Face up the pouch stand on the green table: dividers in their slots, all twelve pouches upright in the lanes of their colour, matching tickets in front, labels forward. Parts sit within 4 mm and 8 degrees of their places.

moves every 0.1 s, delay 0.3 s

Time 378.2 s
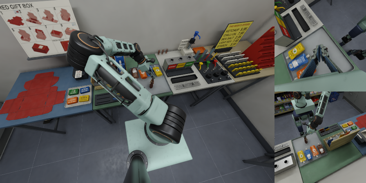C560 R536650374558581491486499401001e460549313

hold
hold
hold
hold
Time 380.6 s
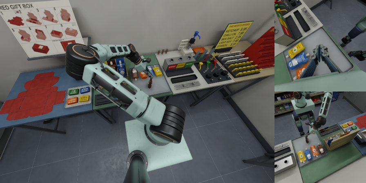C560 R533650374561578490485498401001e456554311

R499500501499500490500e484539492
R499500501499500489500e485540490
R499500500498500488500e488544492
R499501500498500489500e491543492
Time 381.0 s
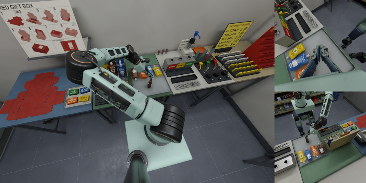C560 R533650375566574489485499401001e453561309

R500501500499500490500e494539493
R500500500499500491500
R500500500499500494500e498522495
hold
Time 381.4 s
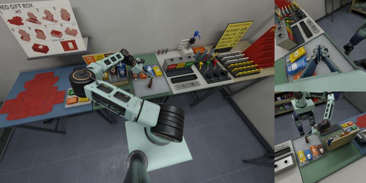C560 R532650375578562487485499401001e447579305

R500499500500500499500
hold
hold
hold
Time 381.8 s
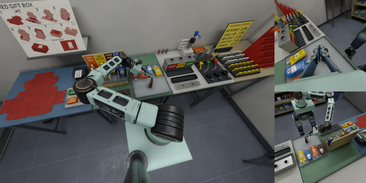C560 R532650375583554487485499401001e446589304

hold
hold
hold
hold
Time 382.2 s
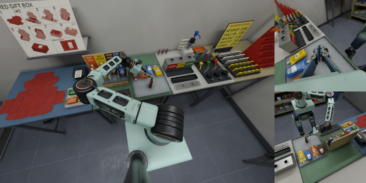C560 R532649375583554487485499401001e446589304

hold
hold
hold
hold
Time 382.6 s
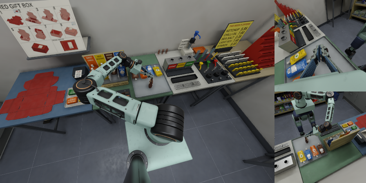C560 R532649375583554487485499401001e446589304

hold
hold
hold
hold
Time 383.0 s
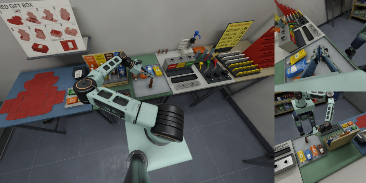C560 R532649375583554487485499401001e446589304

hold
hold
hold
hold
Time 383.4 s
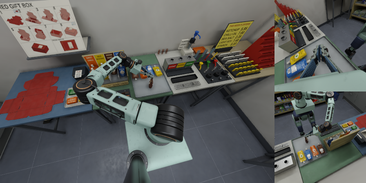C560 R532649375583554487485499401001e446589304

hold
hold
hold
hold
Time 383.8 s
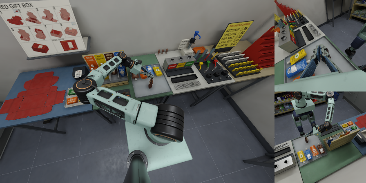C560 R532649375583554487485499401001e446589304

hold
hold
hold
hold
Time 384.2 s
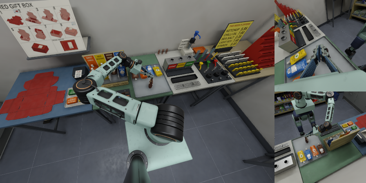C560 R532649375583554487485499401001e446589304

hold
hold
hold
hold
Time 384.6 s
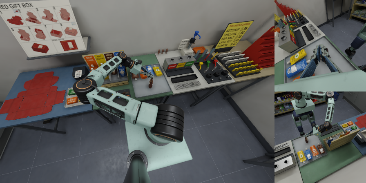C560 R532649375583554487485499401001e446589304

hold
hold
hold
hold
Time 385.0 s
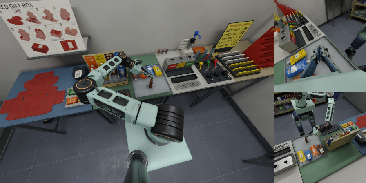C560 R532649375583554487485499401001e446589304

R500500500500497500500e498506494
R501500500500494500500e495507486
R502499499500490500500e493510479
R503499499500486500500
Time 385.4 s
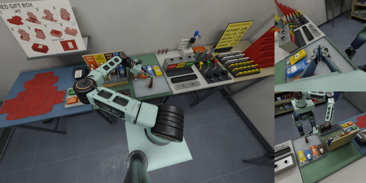C560 R532649375583554487485499401001e446589304

R503499499500484500500
R502499499500484500500
R502499500500484500500
R502499500500484500500
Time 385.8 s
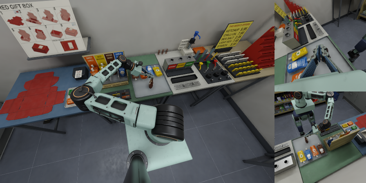C560 R533650375584554499500499400001e443593295

R503500499500485500500
R503500499500485499500
R503500499500485499500
R503500499500486500500
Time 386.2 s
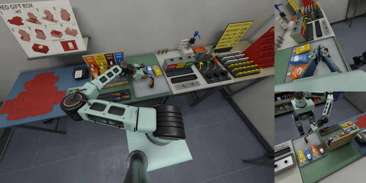C560 R535650375581555520524499403001e441589284

R503500499500487500500
R502500500501487500500
R501499500501489500500
R501499500500493500500
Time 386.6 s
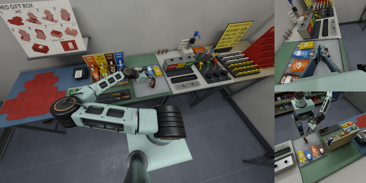C560 R536650374575554537545499411001e440582278

hold
R500500500
hold
hold
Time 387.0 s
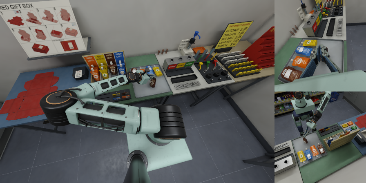C560 R537650374568554549559499419001e441571278

hold
hold
hold
hold
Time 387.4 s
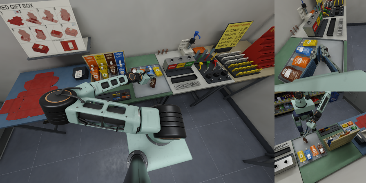C560 R537650374568554549559499419001e441571279

hold
hold
hold
R500501499
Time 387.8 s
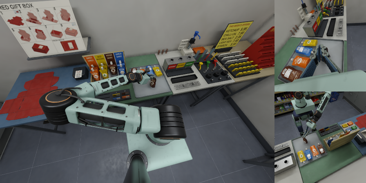C560 R537650374568554549559499419001e441571279

R500502499
hold
hold
hold
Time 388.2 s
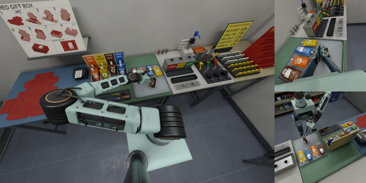C560 R537650374568554549559499419001e441571279

hold
hold
R500501501
R501502501
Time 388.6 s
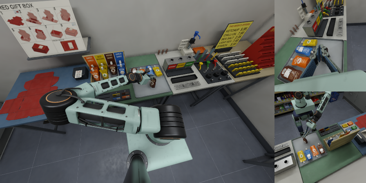C560 R537651374568554549559499419001e441571279

hold
hold
hold
hold
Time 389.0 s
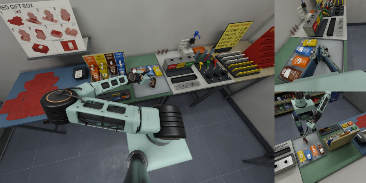C560 R537651374568554549559499419001e441572279

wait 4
R500500500500502500500
R500500501500506500500
R499500501500510500500
R499500501500513500500e498528501
R499501502500515500500
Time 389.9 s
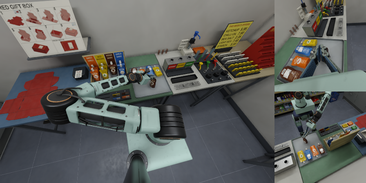C560 R537651374569554548558499419001e441573279

R499501502500515500500
R499500502500515500500
R500500501500515500500
R500500502500514500500
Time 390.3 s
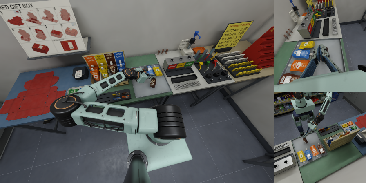C560 R537651375576554535542499409001e440584280

R500500502500513500500
R500500502500513500500
R500500501500513500500
R500500502500513500500
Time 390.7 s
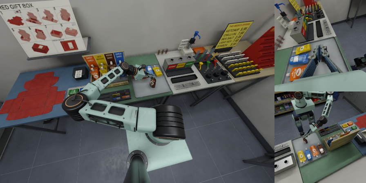C560 R536651376582554517521499402001e441592287

R500501502500512500500
R500501501500509500500
R500500501500506501500
R500499500500503501500
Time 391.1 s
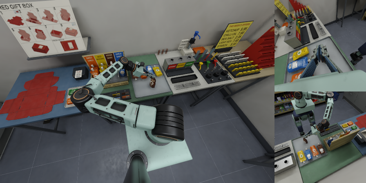C560 R536651376584554500501499400001e444595297

hold
R500500500
hold
hold
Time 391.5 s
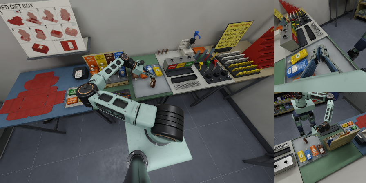C560 R536651377583554492490499400001e446596302

hold
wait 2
R500500500500500500508
hold
hold
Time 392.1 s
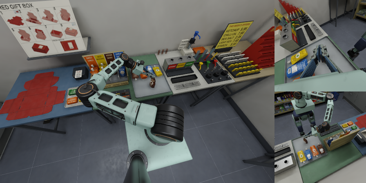C560 R536651377583555492490499400001e446596302

hold
hold
hold
hold
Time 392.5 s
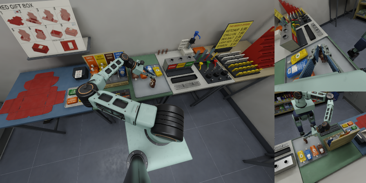C560 R536651377583554492490499400014e446596302

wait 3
R501500500
R501499500500501500500
R502498500500502501500
R502498500501502502500
R502498500501505504500
R502498500501508506500
R502499501502509508500
